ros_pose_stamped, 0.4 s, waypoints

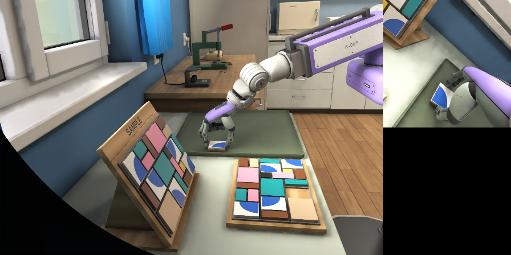R 611 195 804, 0 0 -100, 100 -7 0, 47, tips 15 15 122, 24 78 123, 6 77 123, -8 31 75, -17 31 67. Base. Camera 591 1180 1205, 9 -94 -33, -100 -8 -4
pose: {position: {x: 0.6107, y: 0.1953, z: 0.8042}, orientation: {x: -0.733, y: -0.681, z: 0.001, w: 0.001}}
gripper: {position: 0.0471}
thumb: {thumb_x: 0.0153, thumb_y: 0.0154, thumb_z: 0.1220}
index: {index_x: 0.0236, index_y: 0.0775, index_z: 0.1228}
middle: {middle_x: 0.0065, middle_y: 0.0774, middle_z: 0.1228}
ring: {ring_x: -0.0084, ring_y: 0.0305, ring_z: 0.0749}
little: {little_x: -0.0174, little_y: 0.0313, little_z: 0.0667}
base: {forward: 0.0000, left: 0.0000, turn_left: 0.000}

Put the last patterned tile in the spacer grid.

pose: {position: {x: 0.6107, y: 0.1949, z: 0.8273}, orientation: {x: -0.733, y: -0.681, z: 0.001, w: 0.001}}
gripper: {position: 0.0321}
thumb: {thumb_x: 0.0152, thumb_y: 0.0272, thumb_z: 0.1200}
index: {index_x: 0.0227, index_y: 0.0706, index_z: 0.1230}
middle: {middle_x: 0.0065, middle_y: 0.0696, middle_z: 0.1220}
ring: {ring_x: -0.0082, ring_y: 0.0290, ring_z: 0.0691}
little: {little_x: -0.0158, little_y: 0.0301, little_z: 0.0604}
base: {forward: 0.0002, left: -0.0001, turn_left: 0.000}
